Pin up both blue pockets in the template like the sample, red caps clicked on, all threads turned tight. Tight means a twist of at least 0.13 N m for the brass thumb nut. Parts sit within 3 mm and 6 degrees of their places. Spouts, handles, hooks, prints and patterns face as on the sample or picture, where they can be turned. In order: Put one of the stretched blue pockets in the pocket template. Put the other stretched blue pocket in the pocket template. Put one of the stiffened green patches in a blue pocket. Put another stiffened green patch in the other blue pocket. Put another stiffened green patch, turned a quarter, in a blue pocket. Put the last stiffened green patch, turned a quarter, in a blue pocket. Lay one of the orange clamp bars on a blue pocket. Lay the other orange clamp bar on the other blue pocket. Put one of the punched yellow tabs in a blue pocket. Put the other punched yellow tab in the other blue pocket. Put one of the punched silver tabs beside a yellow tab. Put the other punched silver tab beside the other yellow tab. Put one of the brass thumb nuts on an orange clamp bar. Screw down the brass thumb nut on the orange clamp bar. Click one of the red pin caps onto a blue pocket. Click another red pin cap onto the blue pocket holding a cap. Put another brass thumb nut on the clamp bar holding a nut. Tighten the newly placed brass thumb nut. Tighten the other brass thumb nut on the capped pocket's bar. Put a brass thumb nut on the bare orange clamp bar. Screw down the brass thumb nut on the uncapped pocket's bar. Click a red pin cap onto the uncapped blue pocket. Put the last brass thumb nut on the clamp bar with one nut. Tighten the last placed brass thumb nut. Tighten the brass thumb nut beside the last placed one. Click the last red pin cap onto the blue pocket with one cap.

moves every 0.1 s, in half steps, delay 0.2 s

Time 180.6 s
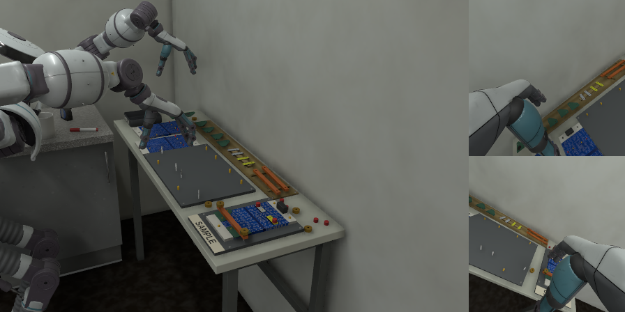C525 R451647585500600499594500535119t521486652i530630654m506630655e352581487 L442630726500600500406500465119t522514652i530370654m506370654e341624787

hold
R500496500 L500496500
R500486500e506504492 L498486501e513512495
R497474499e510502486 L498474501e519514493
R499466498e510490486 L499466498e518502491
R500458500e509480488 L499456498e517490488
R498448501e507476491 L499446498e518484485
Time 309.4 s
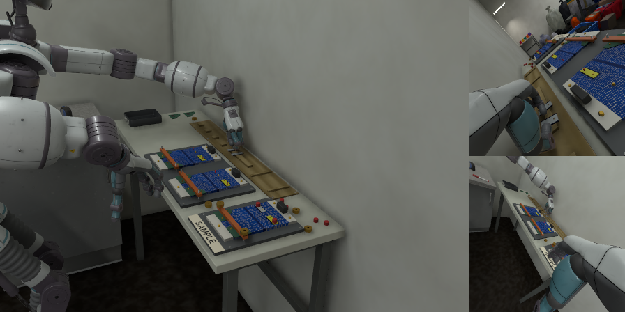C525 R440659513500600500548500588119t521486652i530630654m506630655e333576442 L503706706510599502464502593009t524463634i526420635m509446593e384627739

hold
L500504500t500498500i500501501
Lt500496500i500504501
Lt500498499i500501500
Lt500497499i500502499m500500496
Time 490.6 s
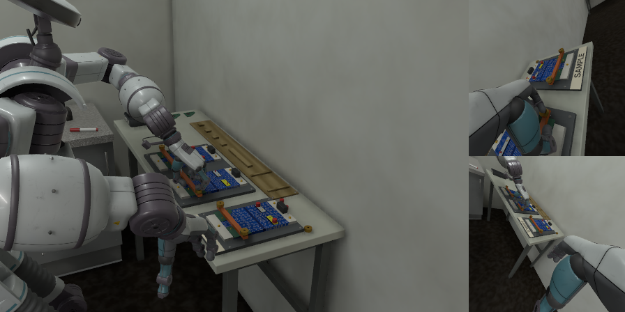C525 R479659447500600500550500587119t521486652i530630654m506630655e370576379 L466699607500599511406496533017t524467633i525414636m509445593e379619704

L523496505
L523494494
L518496485i500501499
L509500488i501502498
L502500495
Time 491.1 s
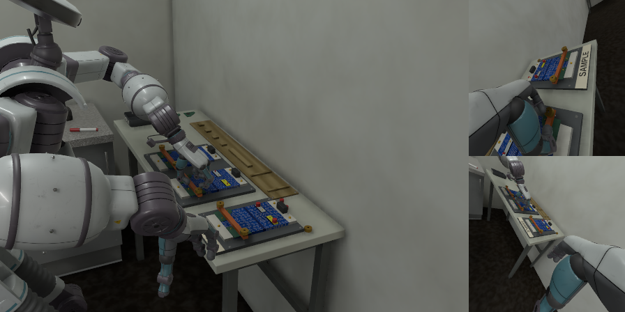C525 R479659447500600500550500587119t521486652i530630654m506630655e371576379 L470698608499599511406495533017t524467633i525414637m509445593e381618703

hold
Li500501500
L502500499
L510494499500502500500
L522486496498506501500t500499500i500501500
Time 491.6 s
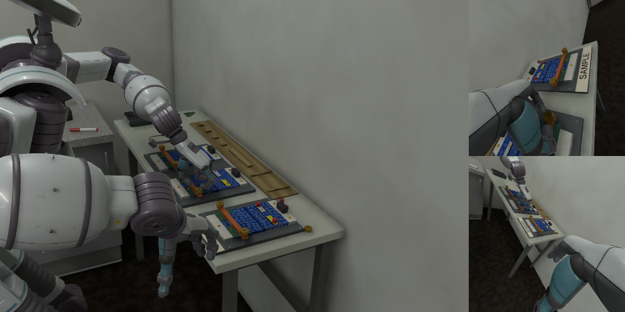C525 R479659447500600500550500587119t521486652i530630654m506630655e370576379 L471698607499599511406495533016t524467633i526416635m509445593e384618703

L550488493498510501500t499500500i499500500
L577496490496514499500t500498499i500502499m500500499e553484481
L591500487496516499500t500499500i500501500m500501500e562482478
L595500486496518499500t500500501i500500501
L597498485496518499500t500497500i500503500m500500499
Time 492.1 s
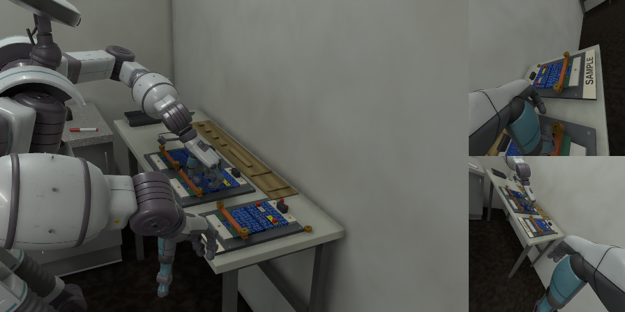C525 R479659447500600500550500587119t521486652i530630654m506630655e370576379 L481696605499600510408496539015t524467633i526417635m509445592e391616700

L595498486495518498500t500499500i500501500m500500501
L595498486495518498500i500501500m500500501e560488466
L595500488495518498500t500497499i500503499m500500499e561486463
L595500488495518498500t500501500i500500501m499500500
L593504486494518500500t500498499i500503499m500500499
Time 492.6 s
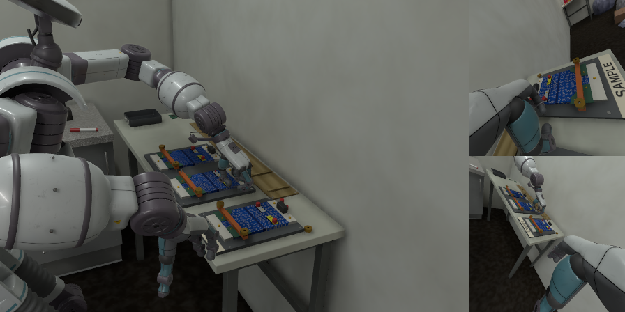C525 R479659447500600500550500587119t521486652i530630654m506630655e371576379 L507696602501600506416497554012t524465633i526419635m509446593e408613692

L595498486496518499500t500500501i500499501m500500501
L593498486495518498500i500499500
L581500488495518498500
L567504491495518498500e542528456
L554508491497514497500e535524460
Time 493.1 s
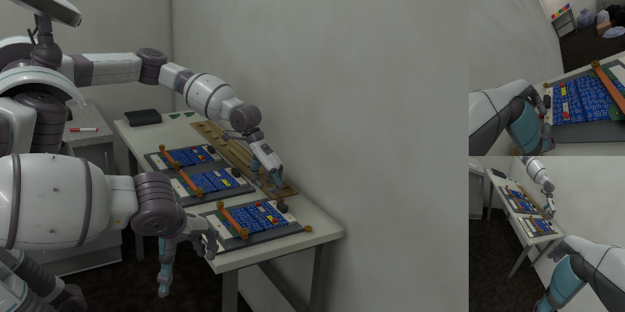C525 R479659447500600500550500587119t521486652i530630654m506630655e371576379 L533696598501600501427500568010t524463633i526420635m509446593e425614680

L544518493497508499500e530524464
L534532494
L524544496
L512544498
L504534501
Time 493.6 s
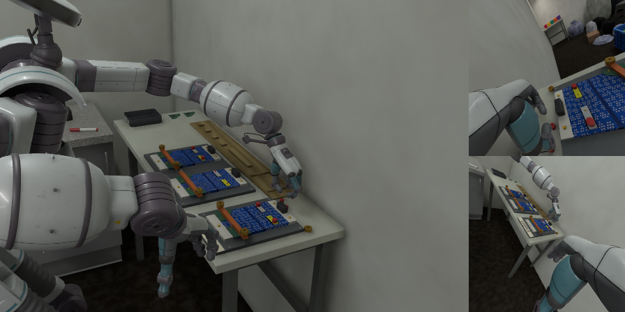C525 R479659447500600500550500587119t521486652i530630654m506630655e371576379 L547700596501600497434503575010t524463633i526420635m509446593e434622669

L499520503
hold
hold
hold
L502512499
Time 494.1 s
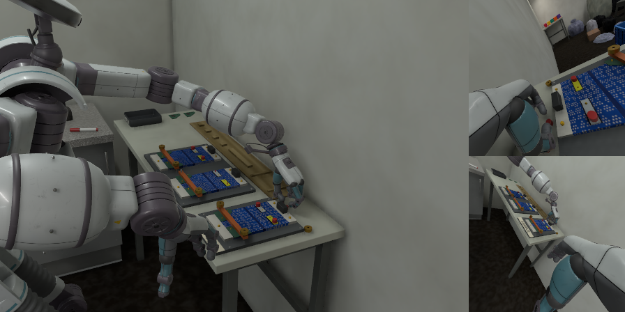C525 R479659447500600500550500587119t521486652i530630654m506630655e370576379 L549707596502600498434503575010t524463633i526420635m509446593e435627667

L502522499502500499500
L502524499
L502516499
hold
L500502500
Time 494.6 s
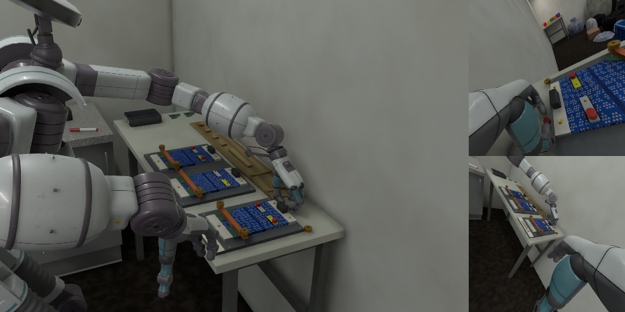C525 R479659447500600500550500587119t521486652i530630654m506630655e370576379 L549710596502600499434503575010t524463633i526420635m509446593e435629666

Lt500499500i500502500
Lt500495500i501505500
hold
Li501505500
Lt500498500i500505500
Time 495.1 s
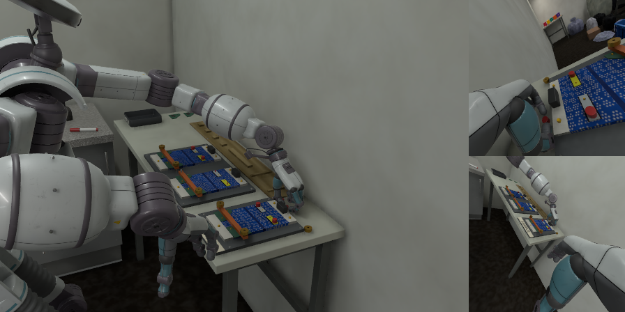C525 R479659447500600500550500587119t521486652i530630654m506630655e370576379 L549712596502600499434503575008t524462633i526422635m509446593e436630665

Lt500498500i500505500
Lt500501499i500501499m500500499
Lt500499498i500501498m500500496
hold
Lt500496499i500503499m500500496
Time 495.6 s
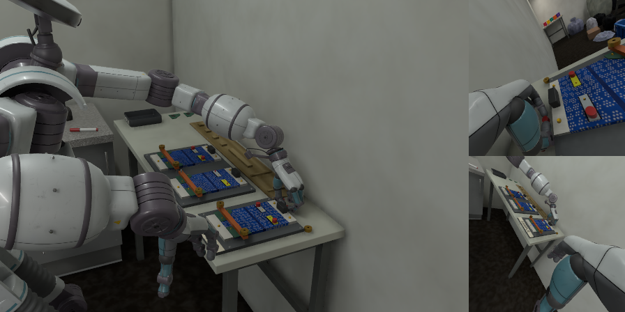C525 R479659447500600500550500587119t521486652i530630654m506630655e370576379 L549712596502600499434503575003t524459634i527427636m509446593e436629665

Lm500500496
Lm500500496
Lm500500496
Lt501497499m500500496
Lm500499497
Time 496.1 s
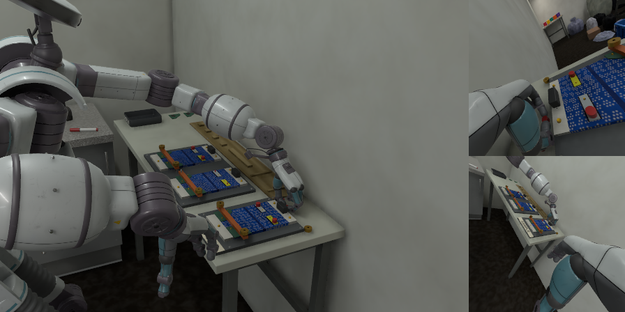C525 R479659447500600500550500587119t521486652i530630654m506630655e370576379 L549712596502600499434503575002t524459633i527427635m509446586e436629665

L500496500
L500480500e500482506
L497462503e498470513
L487440511e488462526
L472432523e475460538
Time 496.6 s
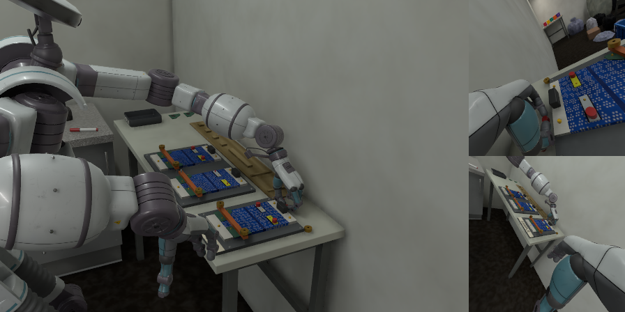C525 R479659447500600500550500587119t521486652i530630654m506630655e370576379 L549710596502600499434503575002t524459633i527427635m509445582e436628666

L453444542e456466556
L435472557498502501500e440482564
L427490564498504501500e430494565
L428494566498504501500e428496561
L426504566499504503500e426500556
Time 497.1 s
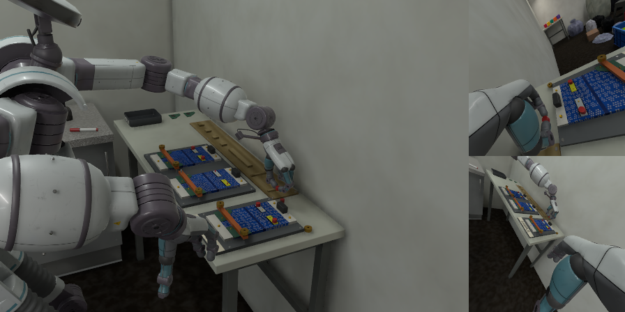C525 R479659447500600500550500587119t521486652i530630654m506630655e370576379 L539697604503600499434503575002t524459633i527427635m509445582e426619678

L426502566499504503500e425500552
L425500565e424498548
L423504565499504503500e422500544
L428500566e421498541
L428500566499504503500e420498539
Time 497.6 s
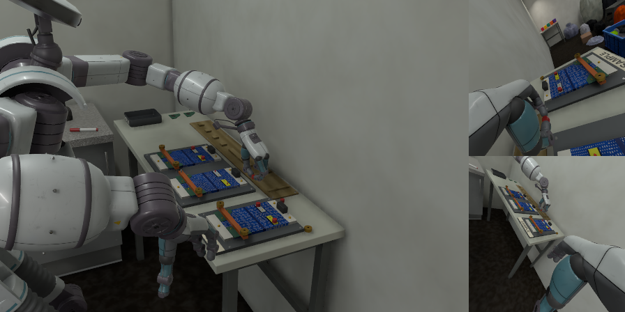C525 R479659447500600500550500587119t521486652i530630654m506630655e370576379 L519696621503600498437504577002t524459633i527427635m509445582e406618693

L425500565e419498535
L425500565499504503500e418496531
L429500563e420494526
L432504560e425496522
L447510548501502502500e440502515
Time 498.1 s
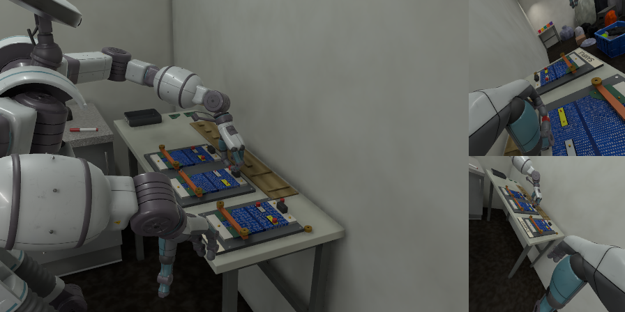C525 R479659447500600500550500587119t521486652i530630654m506630655e370576379 L499695638503600497439504579002t524459633i527427635m509445582e383617703

L461520535e458506508
L481530517500502500500e482508502
L494532506e497510499
L501520502
L500508500
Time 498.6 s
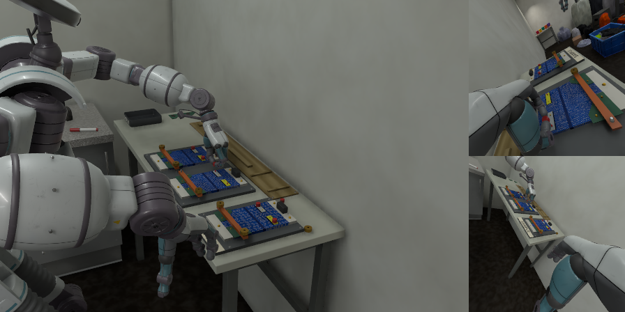C525 R479659447500600500550500587119t521486652i530630654m506630655e371576379 L485700649502600497441504580002t524459633i527427635m509445582e369618706

hold
hold
L502500499
L503502501
L503504501499500498500
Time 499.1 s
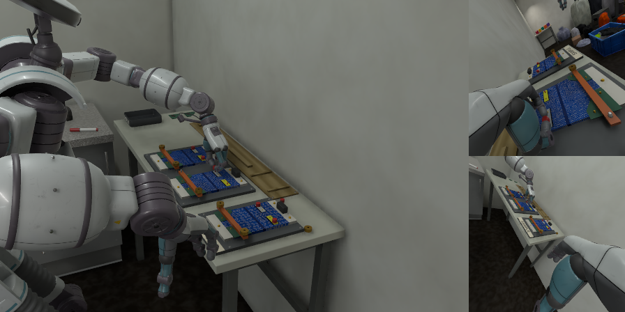C525 R479659447500600500550500587119t521486652i530630654m506630655e371576379 L485702650502600497441504580002t524459633i527427635m509445582e369619706

L500506500
L500506500
L500506500
L502510499
L500512500
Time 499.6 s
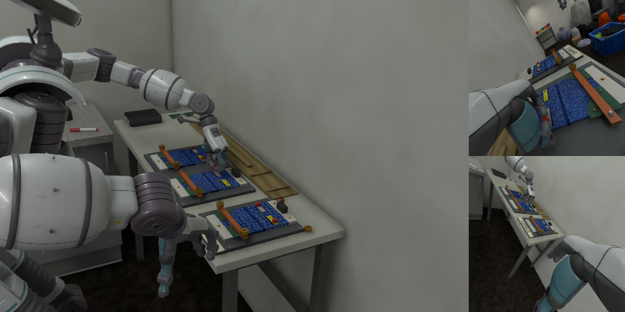C525 R479659447500600500550500587119t521486652i530630654m506630655e371576379 L486703650503600497441504580002t524459633i527427635m509445582e369620706

hold
L500502500
hold
hold
Lt501493497i502508496m500500501
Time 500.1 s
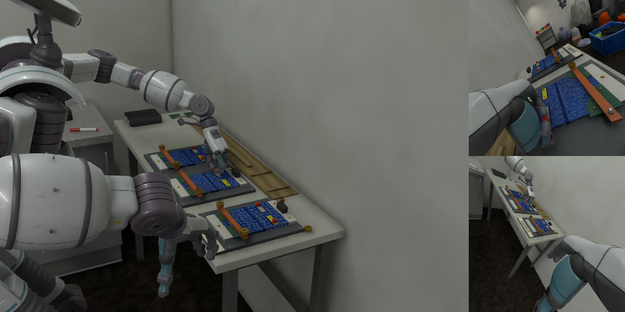C525 R479659447500600500550500587119t521486652i530630654m506630655e371576379 L486705649503600497441505580002t524458633i527427635m509445582e370621706

Lt502486494i503514493
L500506500t502480490i504519489m500500499
L500512500m500500498
L500518500m500500497
L500522500
L498528501
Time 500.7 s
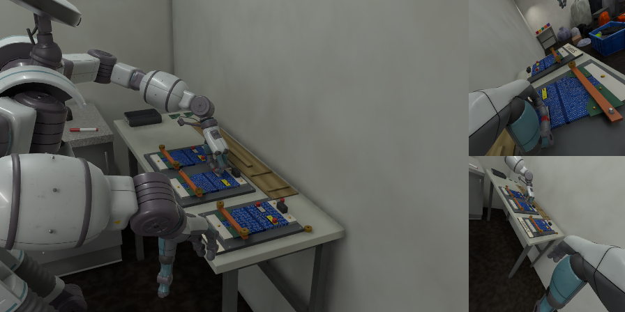C525 R479659447500600500550500587119t521486652i530630654m506630655e371576379 L486706649503600497441505580001t523458632i527428634m509445581e370621706

L498530501
L498532501
L498534501
hold
hold
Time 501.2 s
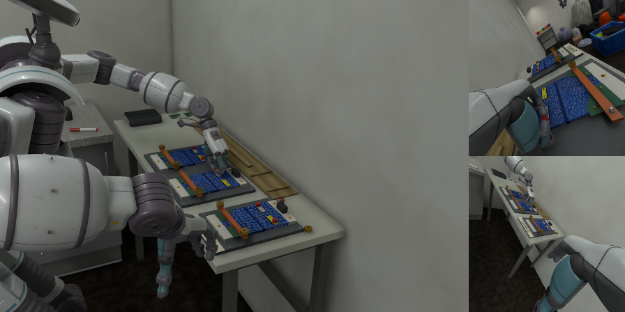C525 R479659447500600500550500587119t521486652i530630654m506630655e371576379 L486706649504600496440506580000t523457631i527429633m509445579e370622705

L499524503
L499514503e503494501
L498504501
L498496501
L498496501
hold
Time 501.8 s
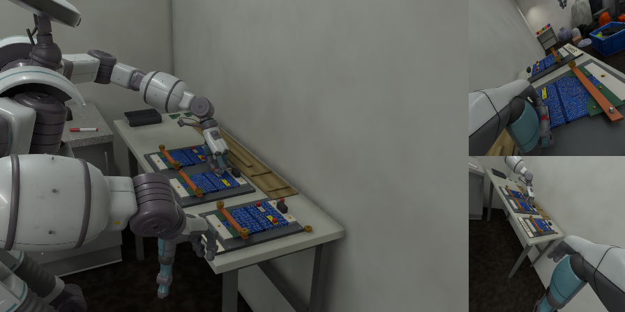C525 R479659447500600500550500587119t521486652i530630654m506630655e371576379 L486706649504600496441505580000t523457631i527428633m509445579e370622706

L500498500
hold
Lt504486494i503514493
Lt501495498i501505498
Lt500501500i499500500
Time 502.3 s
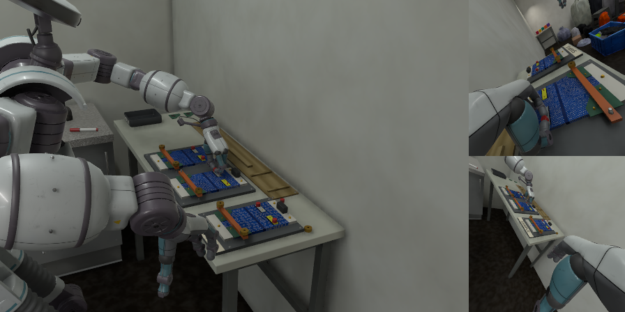C525 R479659447500600500550500587119t521486652i530630654m506630655e370576379 L486705650503600497441505580000t522457632i527428634m509445579e370621706

Li499500500
Lt500500499i500500499
Lt500500499i500499499
Lt500502499i499497499
Lt500503500i499497500
